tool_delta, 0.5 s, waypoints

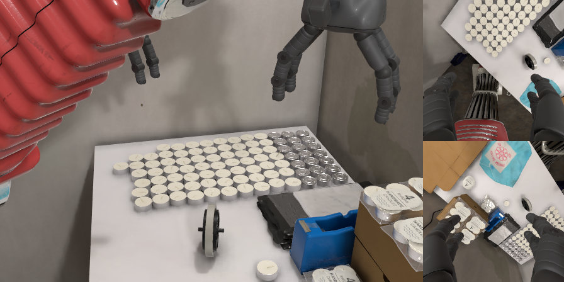R 154 234 563, 0 100 1, -85 0 52, 117, tips 18 -66 147, 18 66 147, -18 66 147, -18 -66 147. L -173 277 816, 0 100 0, 83 0 -56, 126, tips 18 74 147, 18 -74 147, -18 -74 147, -18 74 147. Camera 1323, 0 47 88, 100 1 0

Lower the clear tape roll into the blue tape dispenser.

R486599592499495475467t500514500i500479500m500479500r500521500 L501500500500500500500
